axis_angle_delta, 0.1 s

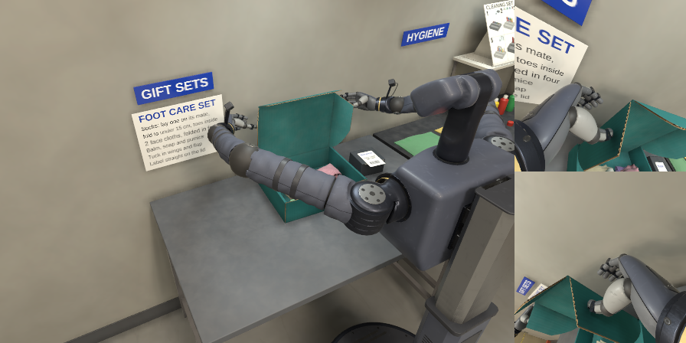R 733 -214 1125, 21 97 -10, 98 -21 1, 56, tips 15 11 124, 21 82 125, 4 83 125, -12 83 122, -27 85 109. L 760 223 1128, 11 -92 -37, -99 -12 -1, 55, tips 15 -11 125, 21 -82 126, 4 -82 125, -13 -83 122, -27 -85 109. Base. Camera -423 731 1809, 74 -33 -58, -43 -90 -3

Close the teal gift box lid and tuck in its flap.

right position: -0.2 0.7 0.0; rotation: -0.18 -0.19 0.97 1.6; gripper: 5.7; thumb: 0.0 0.0 0.0; index: 0.0 -0.1 0.0; middle: 0.0 -0.1 0.0; ring: 0.0 0.0 0.0; little: 0.0 0.1 -0.1
left position: -0.3 -0.6 0.0; rotation: 0.21 0.05 -0.98 1.3; gripper: 5.6; thumb: 0.0 0.0 -0.1; index: 0.0 0.0 0.0; middle: 0.0 0.0 0.0; ring: 0.0 0.0 0.0; little: 0.0 0.0 0.0
base: 0.0 0.0 0.0
